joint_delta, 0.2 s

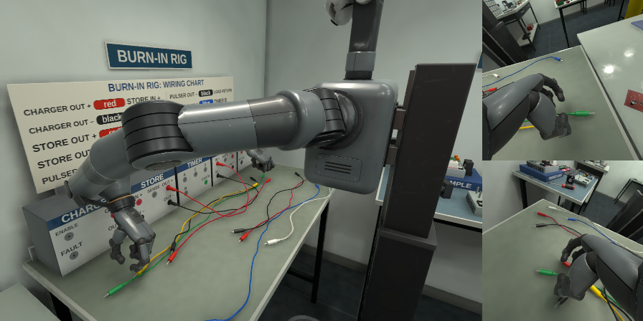R joints 61 63 -78 84 -93 103 37, 458 -309 50, 15 -31 -94, -99 -7 -13, 12, tips 17 26 108, 26 67 109, 6 44 75, -13 40 66. L joints 65 76 -91 75 -80 94 32, 443 431 48, 5 33 -94, 96 25 14, 13, tips 17 -26 108, 26 -66 109, 6 -44 75, -13 -40 66. Torso joints 672. Base. Camera -53 717 495, 49 -80 -33, -85 -52 0

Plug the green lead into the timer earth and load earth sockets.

R498499499496498498496500t500500500i500500500m500500500r500500500 L498499499497494497489501t500500499i500500501m500500500r500499499 B500500500
